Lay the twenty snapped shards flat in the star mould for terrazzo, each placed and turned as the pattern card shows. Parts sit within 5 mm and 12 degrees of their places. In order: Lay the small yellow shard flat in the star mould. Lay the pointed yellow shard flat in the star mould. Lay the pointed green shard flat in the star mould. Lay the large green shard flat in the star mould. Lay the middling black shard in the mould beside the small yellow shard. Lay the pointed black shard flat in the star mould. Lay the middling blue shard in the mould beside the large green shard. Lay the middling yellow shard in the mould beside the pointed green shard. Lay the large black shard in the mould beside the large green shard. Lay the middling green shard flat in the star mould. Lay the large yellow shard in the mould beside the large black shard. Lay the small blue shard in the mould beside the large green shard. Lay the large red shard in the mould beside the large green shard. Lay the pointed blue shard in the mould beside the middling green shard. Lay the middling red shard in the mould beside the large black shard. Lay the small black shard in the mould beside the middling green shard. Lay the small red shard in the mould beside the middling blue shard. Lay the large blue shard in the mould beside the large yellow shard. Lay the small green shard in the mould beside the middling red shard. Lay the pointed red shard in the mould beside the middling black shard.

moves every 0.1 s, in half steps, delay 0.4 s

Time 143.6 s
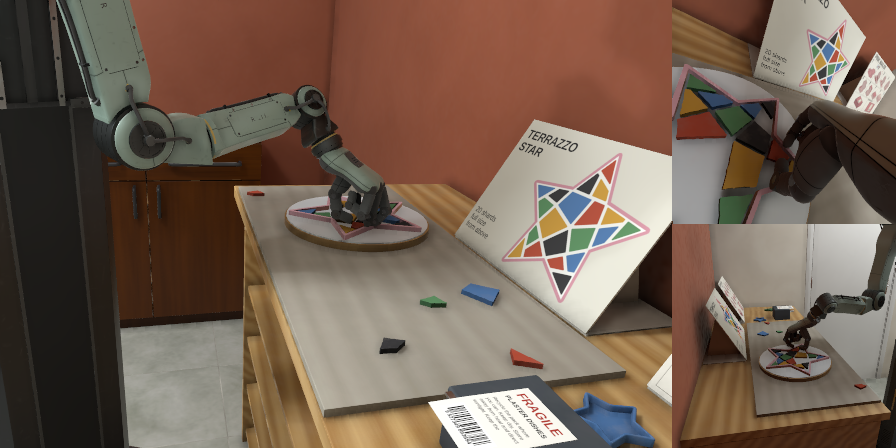C520 R522591505500600500593500464013t522533629i524577631m508553578r487551569e428541455

R500486497m500500503r500500502
R501480492500502500500t500498500i500501500
R501478474500510500500
R503480453500518500500
R506482424500526500500
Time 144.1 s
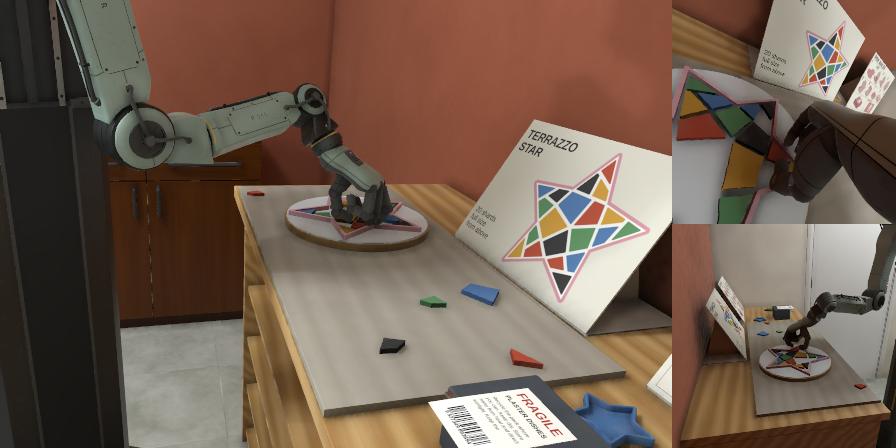C520 R522590505500600500593500464013t522534629i523579631m508553588r487549578e428541455

R508486397498534501500
R510494378498542501500
R511498370500546500500
R509500367500546500500
R510500366497546500500
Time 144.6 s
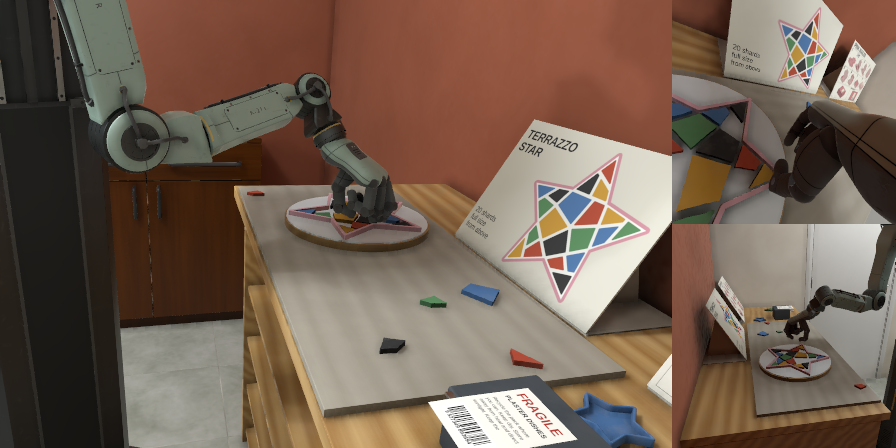C520 R523585492500600500586500449015t522532629i523580631m508553589r487548579e427542452

R511500367496548501500
R511502367497548500500
R510506366497546500500
R511512367497546500500
R511516373497544500500
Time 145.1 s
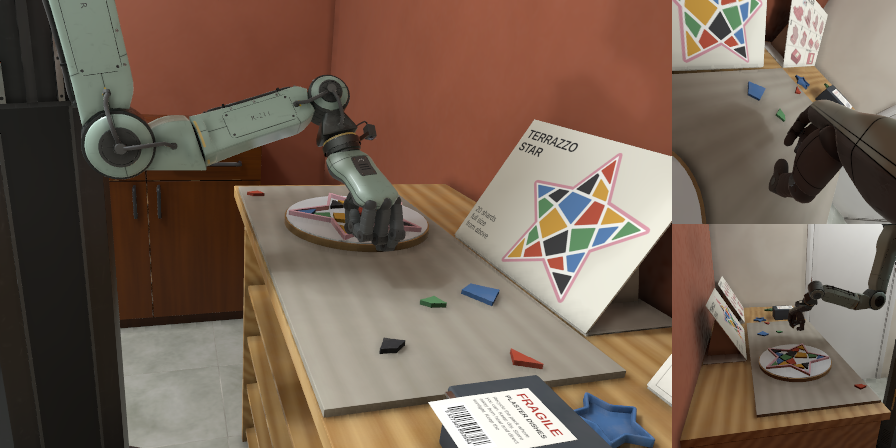C520 R525584456500600501557501418015t522532629i523580631m508553589r487548579e425542446

R509518381496542501500
R508520402496534501500
R507520428497526500500
R504516458497516500500
R502514479497508500500
